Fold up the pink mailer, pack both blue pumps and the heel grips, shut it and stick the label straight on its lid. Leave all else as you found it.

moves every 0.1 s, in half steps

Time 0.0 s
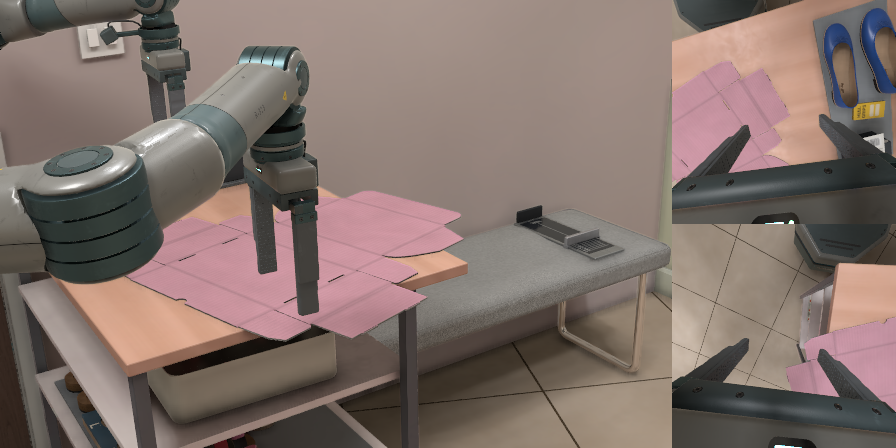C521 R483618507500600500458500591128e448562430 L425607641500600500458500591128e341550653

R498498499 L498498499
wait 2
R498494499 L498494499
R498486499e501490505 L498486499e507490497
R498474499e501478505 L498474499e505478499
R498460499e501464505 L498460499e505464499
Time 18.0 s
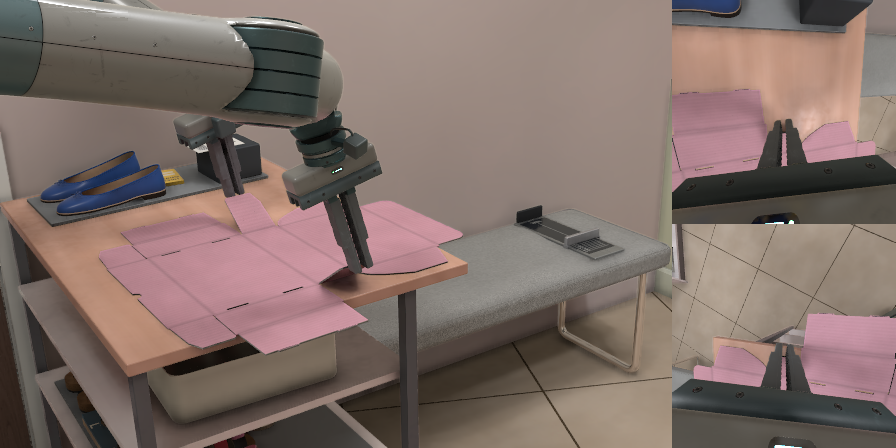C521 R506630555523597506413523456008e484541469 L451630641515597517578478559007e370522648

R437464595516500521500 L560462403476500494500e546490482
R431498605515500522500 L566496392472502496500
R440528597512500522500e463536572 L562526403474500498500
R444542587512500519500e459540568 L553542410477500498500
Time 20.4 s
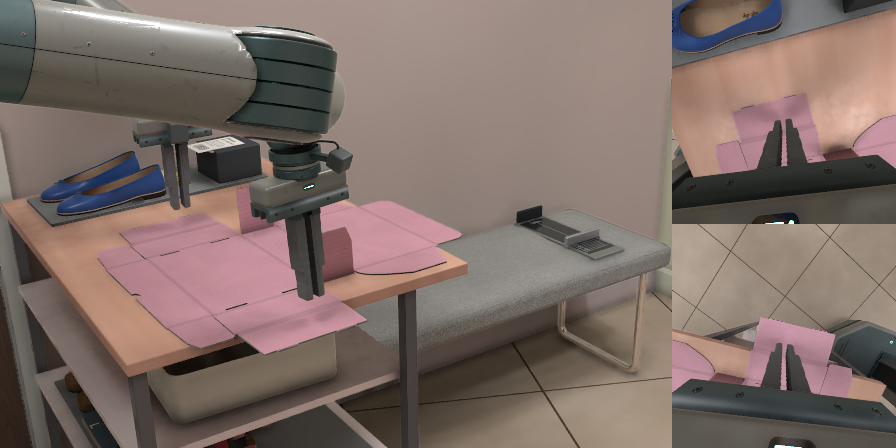C521 R487634534505600496421501439008e487542456 L424634634497600506590500544008e358521652

R395518419494496503500 L383518438500504506500
R389516425 L385516433
R394516432 L394514432
R405516440 L407512439
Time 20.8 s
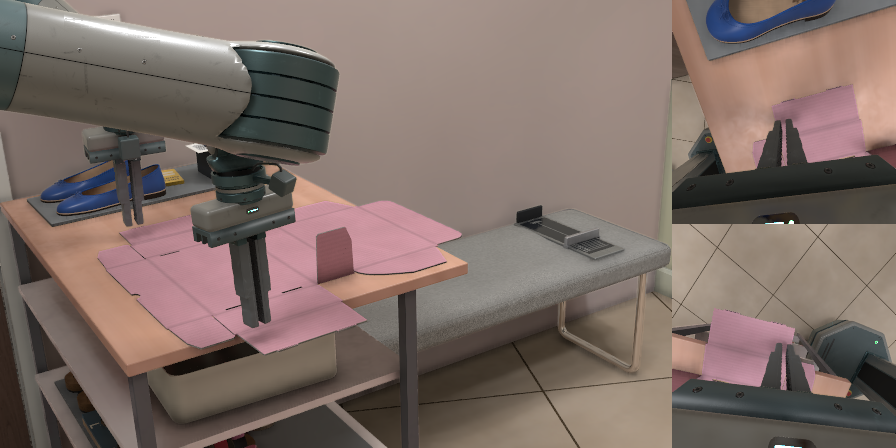C521 R469637522505600495421500438008e487544447 L405637623496600506590501543008e345524654

R429512453 L427510452
R449508467 L451506468
R471504481 L474502481
hold
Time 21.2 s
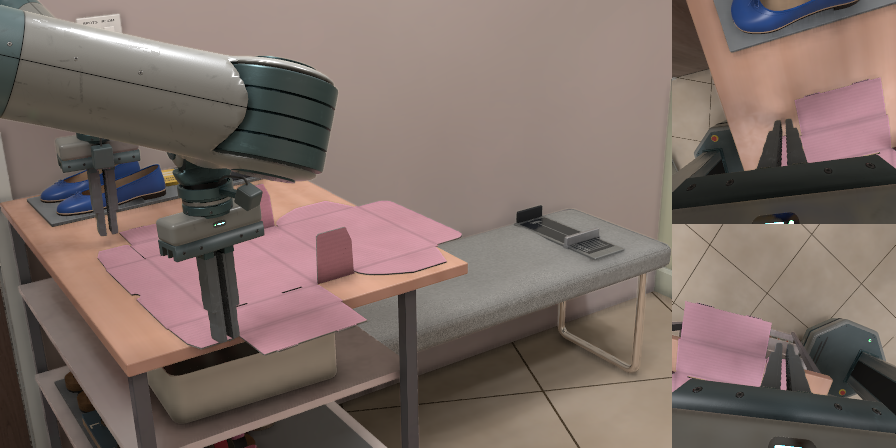C521 R460638516504600494421500438008e487547444 L397638618496600506590501543008e339526654

L497498494
R500498497
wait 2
R497504500 L500506494
R497512503 L501514493500498500500
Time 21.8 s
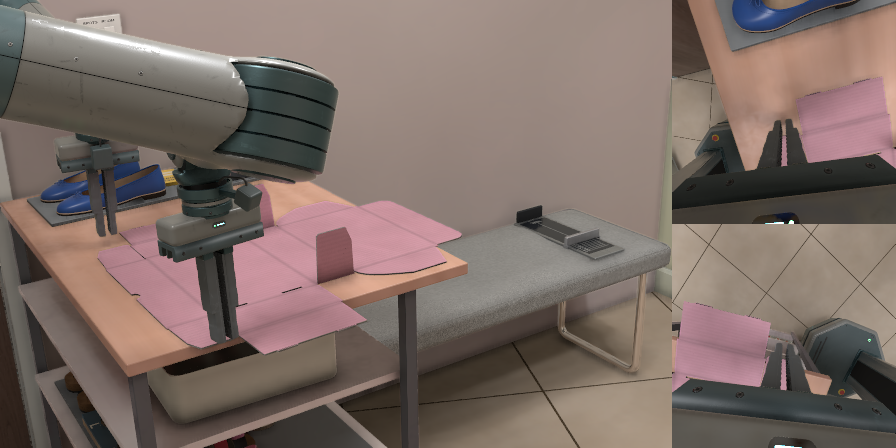C521 R460638516504600494421499438008e487547444 L397638618496600506590501543008e339526654

R495522506 L501524487
R492526509 L504526484501498499500
R491520510 L505520483e527508497
R489510512e498504520 L508510483
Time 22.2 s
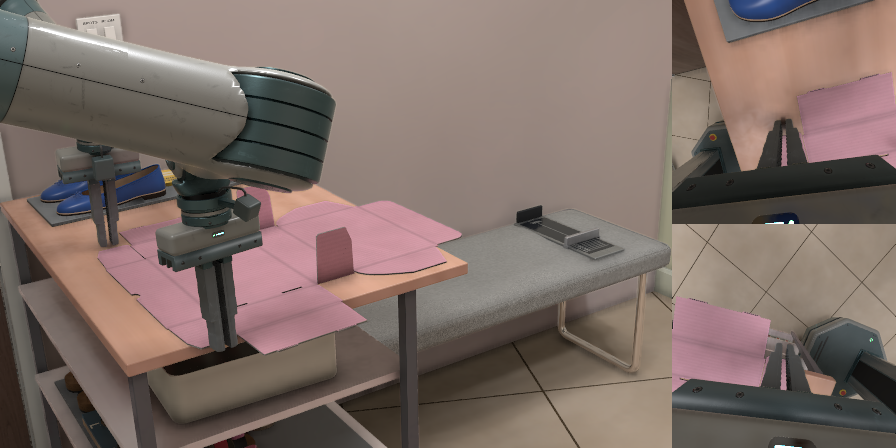C521 R459643518504600494421499438008e486550446 L398643616496600506590501544008e343529654

R492502512 L506502484
R493498510503500497500 L506498484501500499500
R495494506508498488500 L505494488507500490500
R495488506515498478500 L505488488512500478500
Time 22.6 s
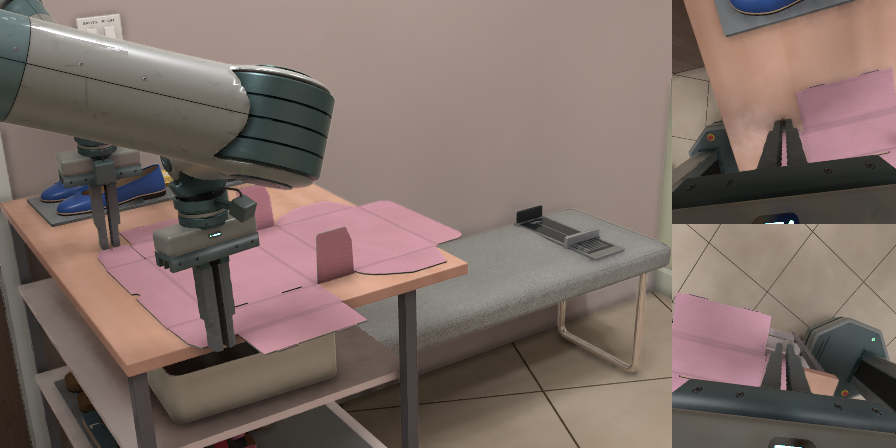C521 R459643519506600494421501439008e486550448 L398643614497600508589499545008e345529654

R492482506520502472500 L504482487516498468500
R490476507523510472500 L502476486516490465500
R488474508522522482500 L504474484509478473500
R486470509518532492500 L505470483499468480500
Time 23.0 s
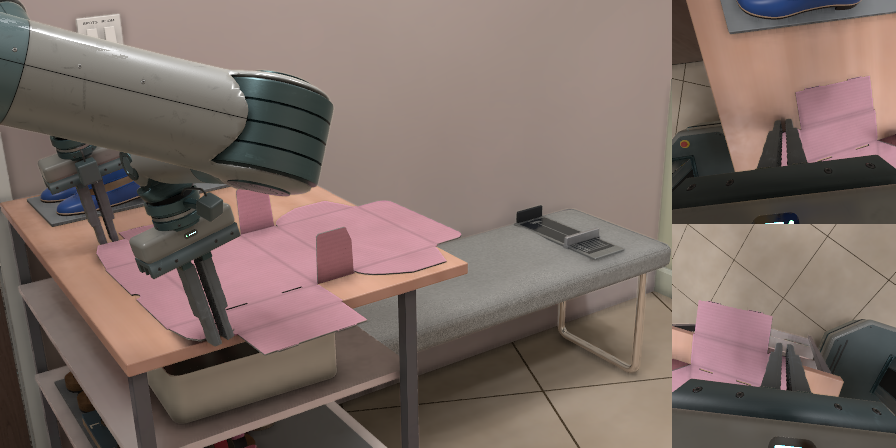C521 R458640519522597503420520444008e486551447 L398640614513597518585480549008e338532654

R482458516514528499500 L512456478495472487500
R477444528510518504500 L520442467493482493500
R464436551509508511500 L534434445487494496500
R452440573511502518500 L548440424480498498500e550474499
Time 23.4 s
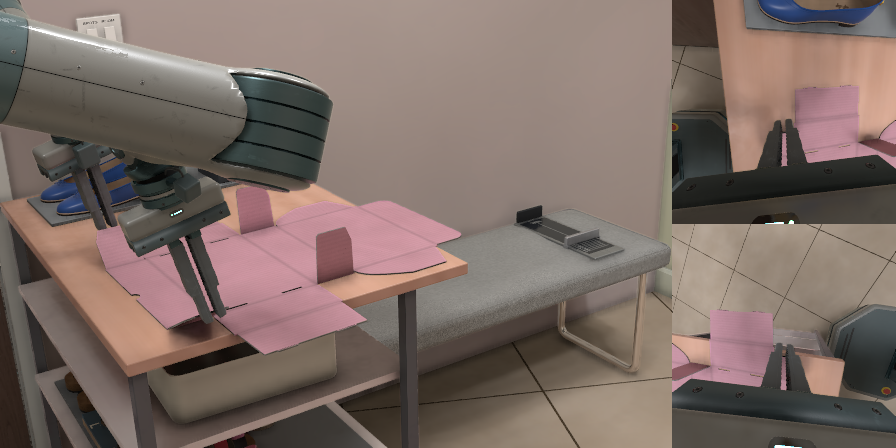C521 R456631522523597505413523456007e486550449 L400631611514597519577478560008e338530654

R440466595512500525500 L561464404472500498500
R434500605512498528500 L568498394469500501500
R439526596511500529500e480534555 L564526404470500503500
R443542586508498527500 L553544410472502504500
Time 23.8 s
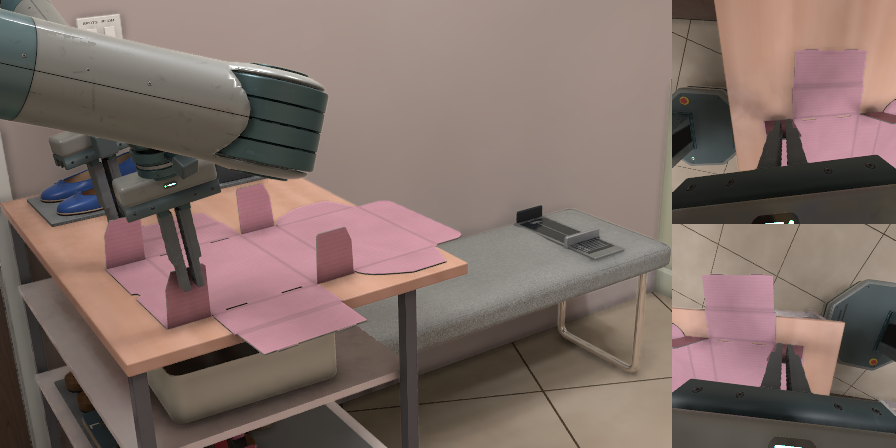C521 R446629538508599510411512457008e484551459 L411629595513599503577488562008e351529653

R456558563506498520500 L538558429480502504500
R468560544505498513500 L526560451486502503500
R483554525 L516554471e536534484
R488542513 L509542481e524524489
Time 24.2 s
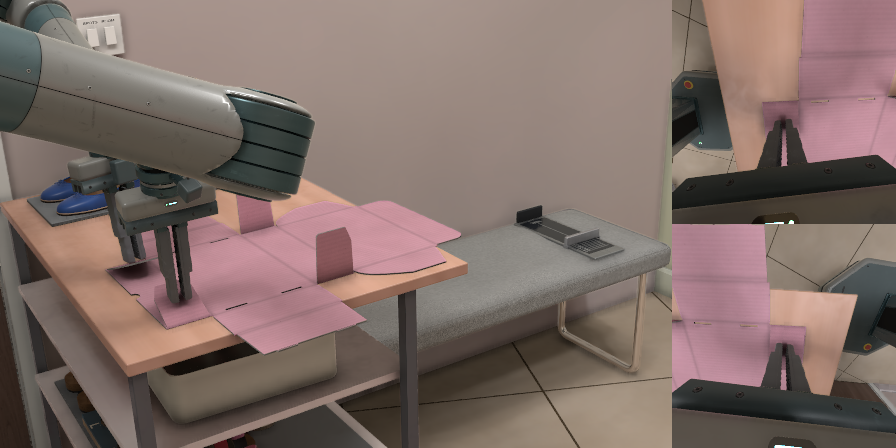C521 R440638548499599513410505456008e480559465 L416639585510599493578496562008e360536650

R493526505501500501500 L504524490e517510494
R497510500 Le506508497
R501494496 L499494499
R504478490500500497500 L495478506501500499500
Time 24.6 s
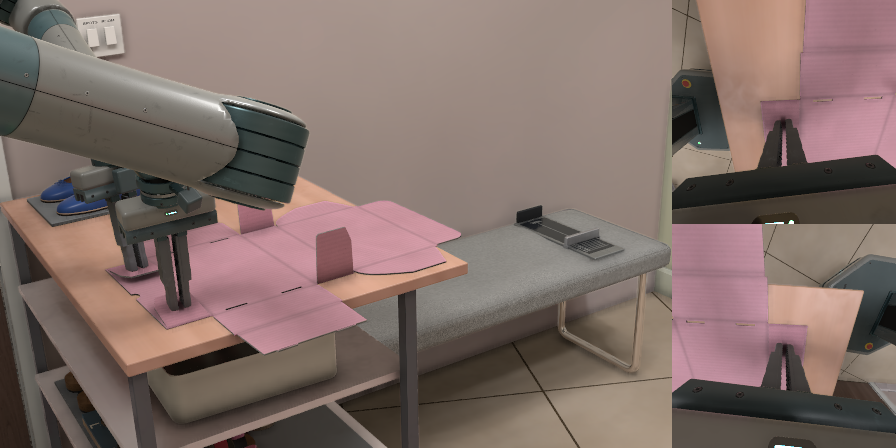C521 R439641548498599513410504456008e479560465 L417641585511599493578496562008e362537649

R513448474500502494500 L484450520506498497500
R525422455500502489500 L475420536511498497500
R541420429499502483500 L472398551511500500500e450432519
R546438409501500482503 L485392554507504504500e455424516
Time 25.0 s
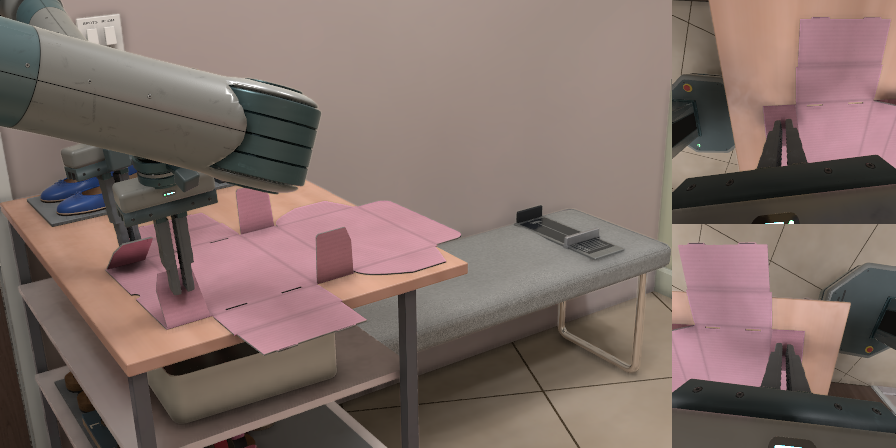C521 R443631543504599513410509457008e483554461 L414630590512599497578492563008e355531652

R518468397497496494503 L528412534499506504500e490436507
R479494399492490512489 L575442507490508502503e530462497
R448512414488486525500 L614474480483510495500e563486487
R443520434490484529500 L630498465481508491521
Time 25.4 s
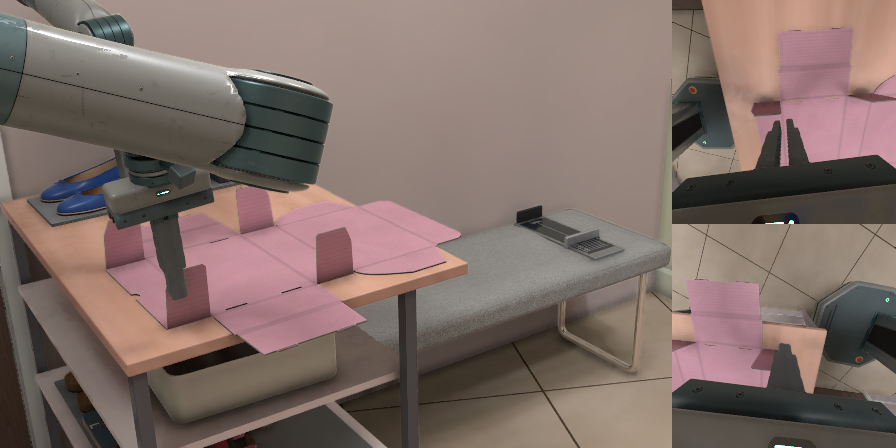C521 R443628526501599510412506453000e486551447 L423619593511599493580495559011e356523652

R464520459495486526500 L625522449480508487500
R491516478501488517500 L615540434480506487525
L601556422478506488500
R506504497 L594564415478506488522e579562461
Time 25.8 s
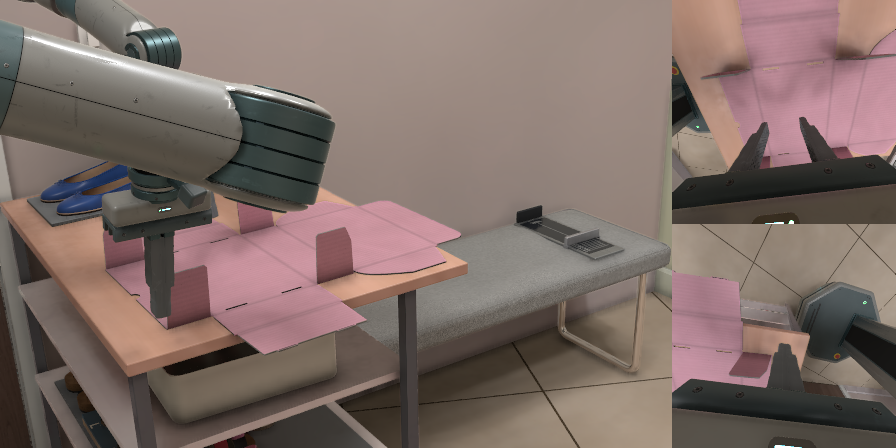C521 R439631521489599509416496447000e485553441 L443624584517597480583497556057e371528647

R501500499501500501500 L586566416478506488500e573564459
L576562420480504490507e565560459
L560548438484502491500
L541532456488502495500
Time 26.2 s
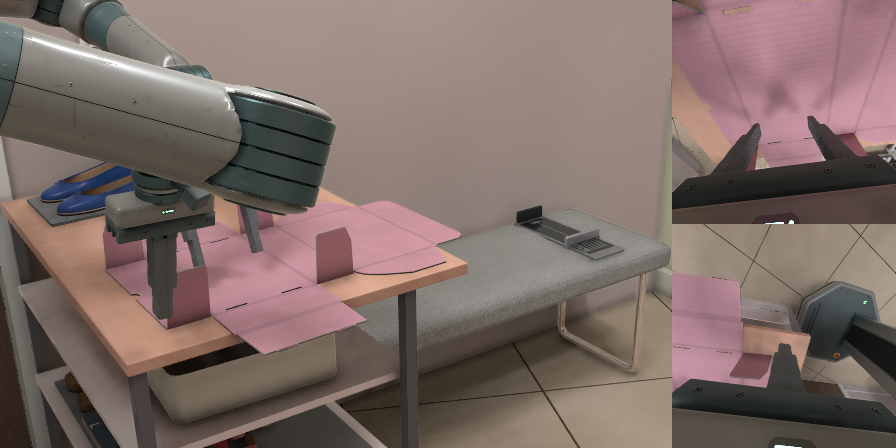C521 R439631521489599509416495447000e485553440 L457635571521593468584500554086e382538641

L520516475
hold
L500502497
hold
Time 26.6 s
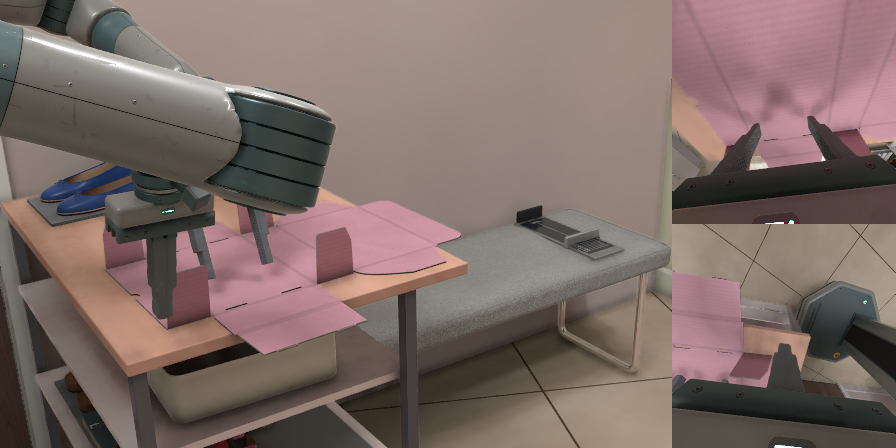C521 R439631521489599509416495447000e485553440 L460637568521591466584500554086e384540639

hold
hold
L497508497
L494518497500500497500
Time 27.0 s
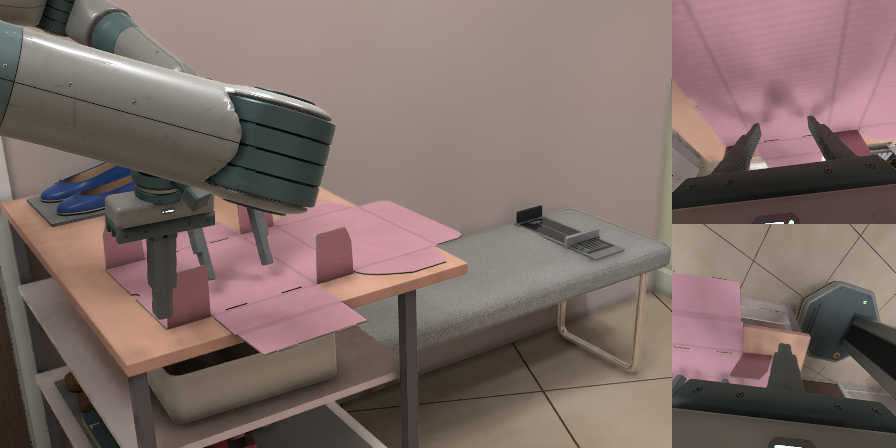C521 R439631521489599509416495447000e485553440 L460638568521591466584500554086e384541639

L494528497
R497500500 L496532499
R496500504 L497530497
R495500509 L500524497
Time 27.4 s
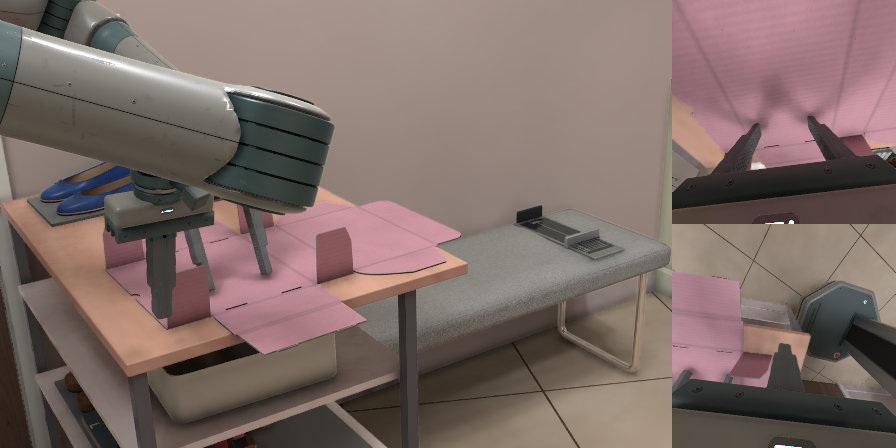C521 R439631521489599509416495447000e485553440 L459641568522591465585500553086e383544638

R494500516 L499524499
R495500523
R495500526499498501500 L499524499
R497500527
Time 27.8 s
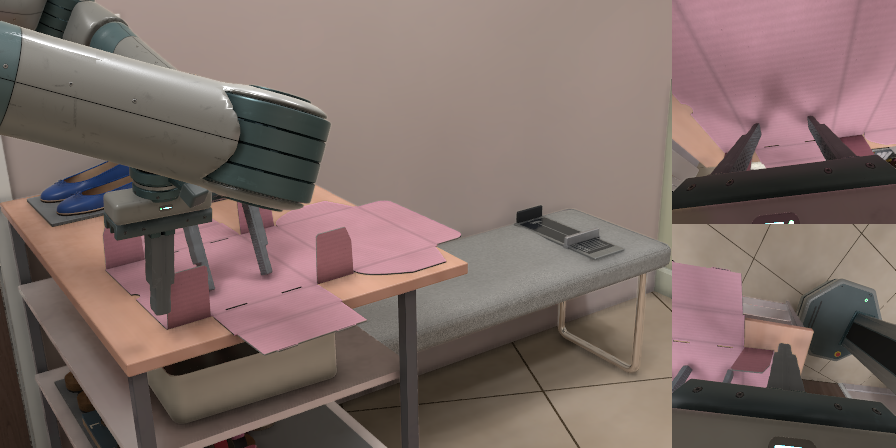C521 R438631525488599509416495446000e485553444 L459641568522591465585500553086e383544638

R495498526
R495498526
R495498526
R496496528
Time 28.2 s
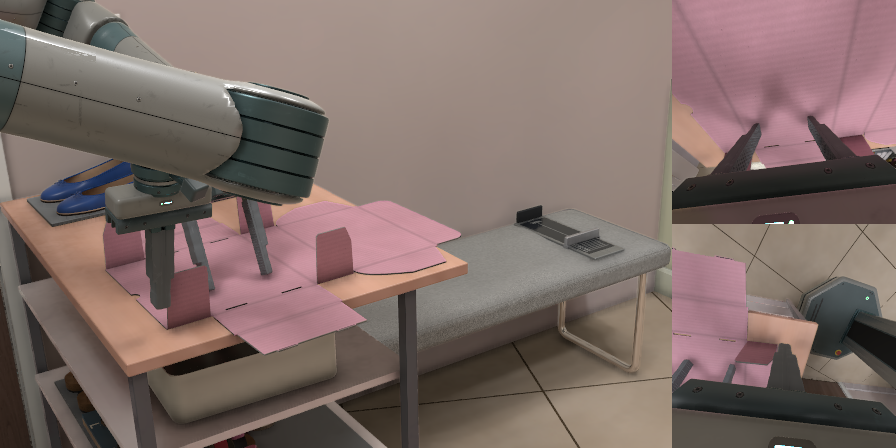C521 R437631530488599508416495446000e485554449 L459641568522591465585500553086e384544638

R507484531
R520470532500500503500
R535460532
R548460536500500503500
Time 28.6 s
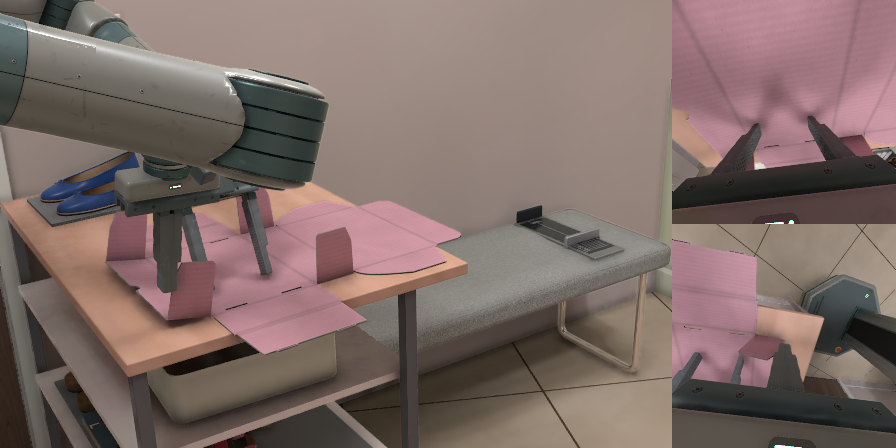C521 R440627535486599508416493446000e485551453 L459641568522591465585500553086e384544638

R558466540499500501500e508462521
R564474543499500501500
R568486544499500501500
R567498542
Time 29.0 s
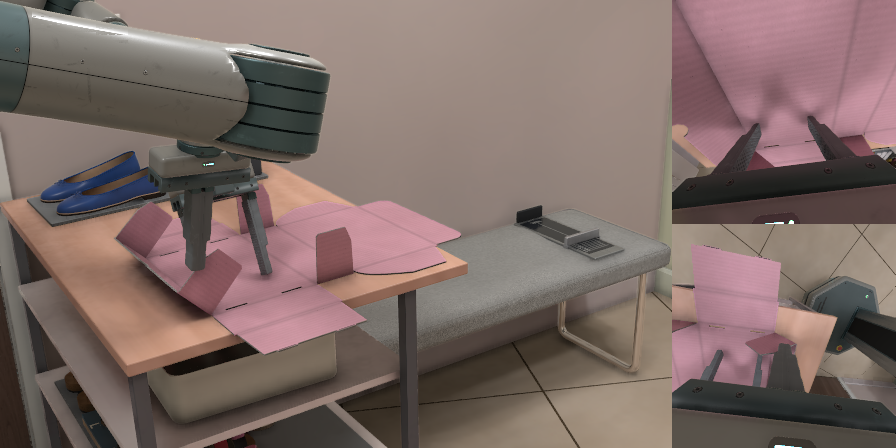C521 R450623541484599506417490445000e486546457 L459641568522591465585500553086e384544638

R568510541499500501500
R565520538
R555524532499500501500
R538520521
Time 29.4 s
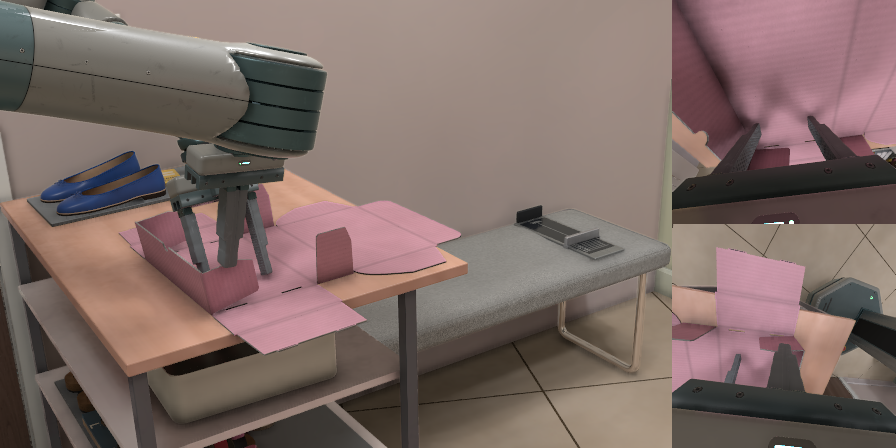C521 R459625548482598505417488445000e485546461 L459641568522591465585500553086e384544638

R514508508
R491494492503502497500
R465476476504506496500
R450460465503512494500
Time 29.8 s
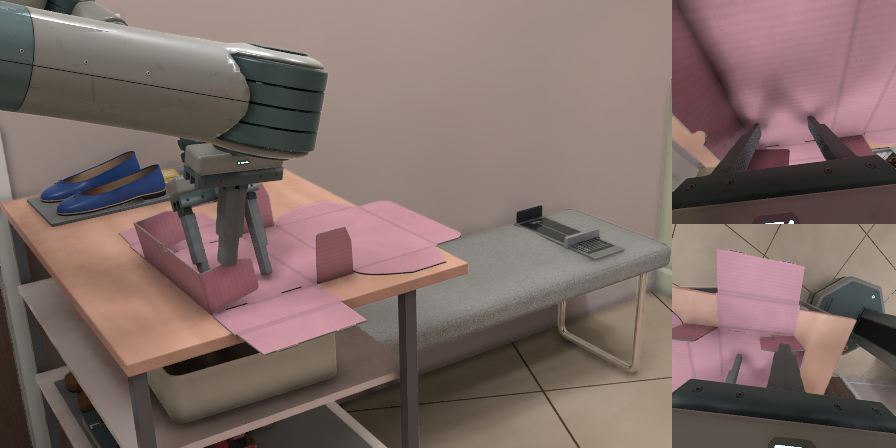C521 R457624546484599506416490447000e485547460 L459641568522591465585500553086e384544638

R461456472501522493500
R487458488501534493500
R509464502501542493500e507476495
R523470510501546493500
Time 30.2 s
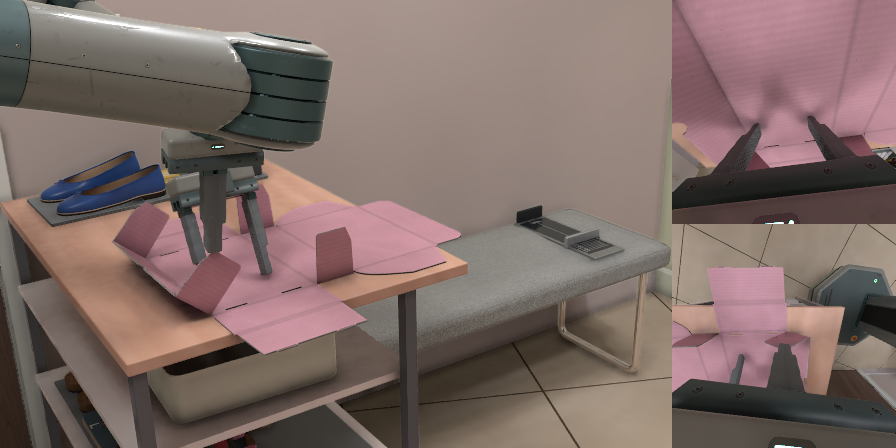C521 R455617544490599510407494464000e486543457 L459641568522591465585500553086e384544638

R539478522500546494500
R557488536500548497500
R573496548501548499500
R581502553503548500500
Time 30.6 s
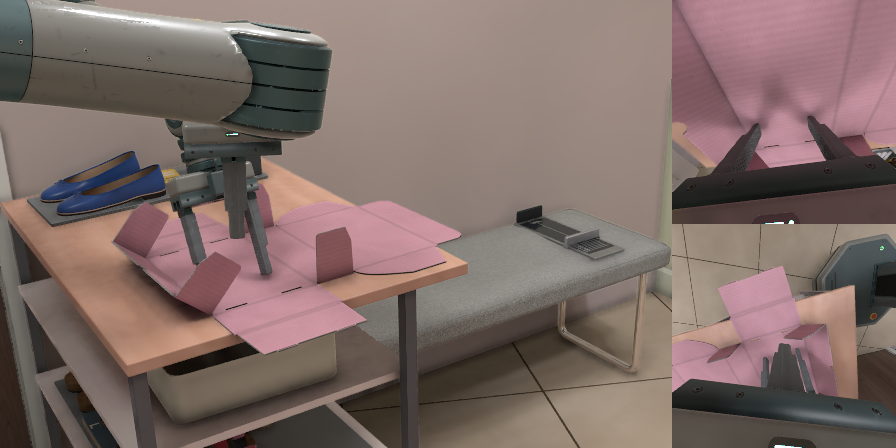C521 R465615551495599512400496491000e486541460 L459641568522591465585500553086e384544638

R583504555503546500500
R586504554503546500500
R586504554503546500500e490498543
R586502554501546499500
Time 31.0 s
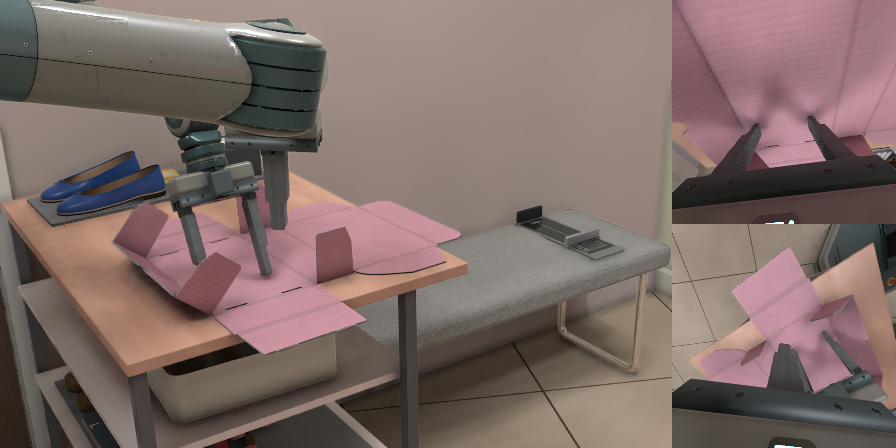C521 R479616560498599514402495519000e485542465 L459641568522591465585500553086e384544638

R587502556503548497500
R586502554503548497500
R586504554504548498500
R586504554503546500500
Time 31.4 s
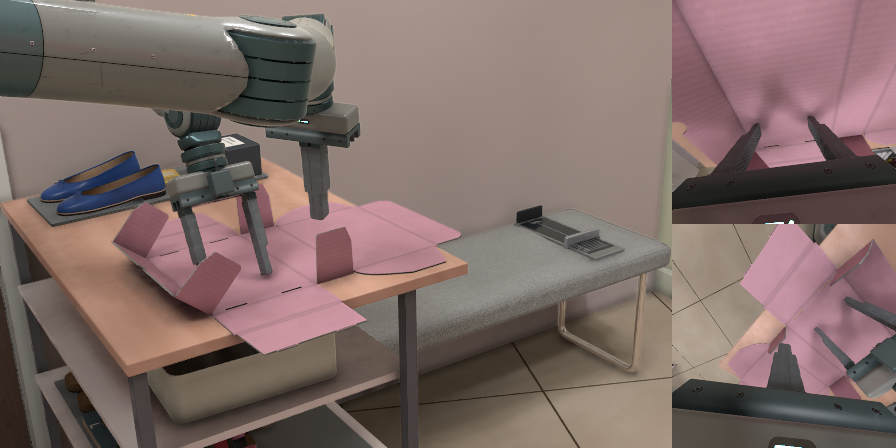C521 R493616570502599515411495545000e482542474 L459641568522591465585500553086e384544638

R584506553503546500500
R581508550504546498500
R565524538503548500500
R546544524503546500500e470516551
